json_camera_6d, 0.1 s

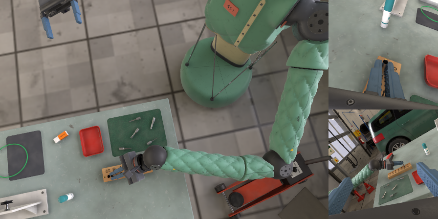R -335 -274 818, 30 94 -14, -90 33 29, 110. L -198 259 968, -80 43 42, -38 -91 20, 7. Camera 1066, 0 -21 -98
{"right": {"position": [-0.335, -0.274, 0.818], "rotation": [-0.314, -0.037, -0.949, -0.900, 0.330, 0.286], "gripper": 0.110}, "left": {"position": [-0.198, 0.259, 0.968], "rotation": [-0.468, 0.002, -0.884, -0.376, -0.905, 0.198], "gripper": 0.007}}

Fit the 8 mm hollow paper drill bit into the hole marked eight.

{"right": {"position": [-0.335, -0.274, 0.818], "rotation": [-0.313, -0.037, -0.949, -0.900, 0.329, 0.284], "gripper": 0.110}, "left": {"position": [-0.197, 0.259, 0.971], "rotation": [-0.469, 0.002, -0.883, -0.377, -0.905, 0.198], "gripper": 0.000}}
